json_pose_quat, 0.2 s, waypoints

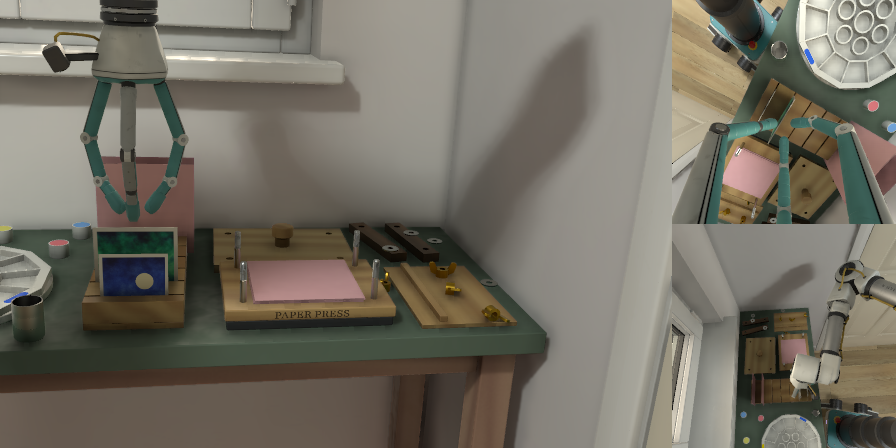R 372 -132 127, 1 0 -100, 98 20 1, 24, tips 0 -18 200, 16 9 199, -16 10 199. Base. Camera -451 -380 380, 95 2 -30, 4 -100 5
{"arm": {"position": [0.372, -0.132, 0.127], "rotation": [0.002, 0.632, 0.775, 0.003], "gripper": 0.024, "thumb": [0.000, -0.018, 0.200], "index": [0.016, 0.009, 0.199], "middle": [-0.016, 0.010, 0.199]}, "base": [0.000, 0.000, 0.000]}

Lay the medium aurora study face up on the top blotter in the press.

{"arm": {"position": [0.371, -0.132, 0.119], "rotation": [0.002, 0.627, 0.779, 0.003], "index": [0.016, 0.010, 0.199]}}
